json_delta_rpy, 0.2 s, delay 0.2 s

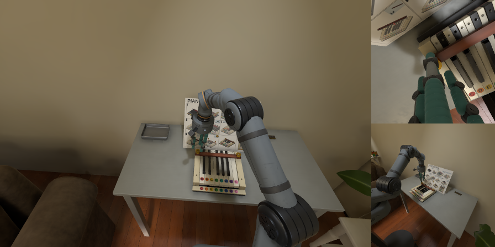R 619 157 108, -1 8 -100, 16 -98 -8, 38. Base. Camera 23 175 799, 74 6 -67, 8 -100 0

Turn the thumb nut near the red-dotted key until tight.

{"arm": {"position": {"x": -0.3, "y": 0.2, "z": 0.3}, "rotation": {"roll": -0.3, "pitch": 0.0, "yaw": 18.0}}}
